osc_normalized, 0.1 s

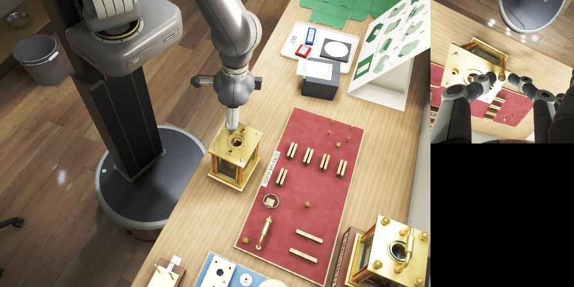R 451 41 167, 0 0 -100, -61 79 0, 21, tips 0 -23 176, 30 124 157, 0 21 178, -30 120 161. Base. Camera 799 -410 885, -38 41 -83, 75 66 -1

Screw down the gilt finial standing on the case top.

[0.000, 0.000, 0.000, 0.000, 0.000, 0.313, 0.72, 0.000, 0.000, 0.000, 0.000, 0.000, 0.000, 0.000, 0.000, 0.000, 0.000, 0.000, 0.000, 0.000, 0.000, 0.000]
